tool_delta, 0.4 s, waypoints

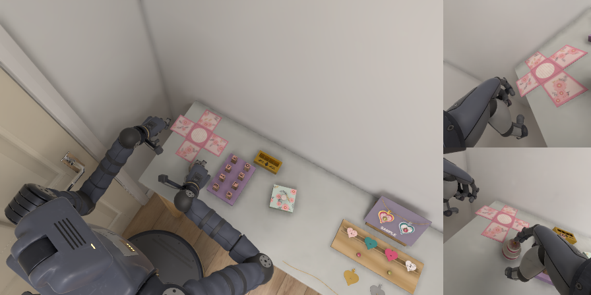R -108 1268 390, -21 94 26, 56 -10 82, 66, tips 15 8 124, 24 85 125, 6 93 129, -10 40 66, -21 39 60. L -233 1263 551, 4 100 6, -52 7 -85, 30, tips 16 -16 107, 16 -78 108, 6 -44 74, -10 -40 66, -21 -39 60. Base. Camera 1328, 0 93 37, 100 0 0

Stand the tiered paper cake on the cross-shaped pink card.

R504528475506500501499t500499500i500501500m501494497r500500500l501499500 L499498500500500500501t500500500i500501500m500500501r500500500l500500501 B500500500
